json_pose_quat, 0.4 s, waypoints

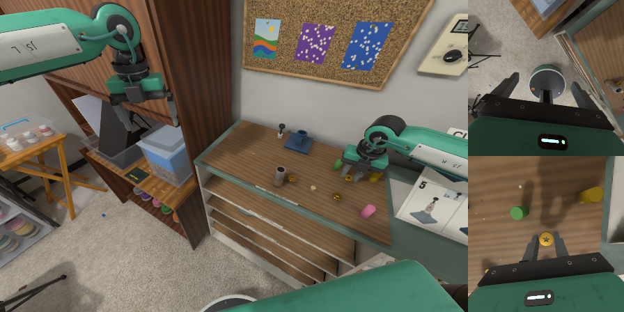R 442 -515 916, 8 -9 -99, -67 -74 1, 31. L 569 120 1139, 0 0 -100, 0 -100 0, 110. Base. Camera 135 -19 1381, 72 -15 -68, -20 -98 0
{"right": {"position": [0.442, -0.515, 0.916], "rotation": [0.025, 0.932, -0.358, 0.055], "gripper": 0.031}, "left": {"position": [0.569, 0.120, 1.139], "rotation": [0.001, -1.000, 0.000, 0.001], "gripper": 0.110}, "base": [0.000, 0.000, 0.000]}

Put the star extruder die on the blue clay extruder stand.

{"right": {"position": [0.516, -0.501, 0.961], "rotation": [0.026, 0.932, -0.358, 0.054], "gripper": 0.024}, "left": {"position": [0.570, 0.120, 1.139], "rotation": [0.000, -1.000, 0.000, 0.001]}}
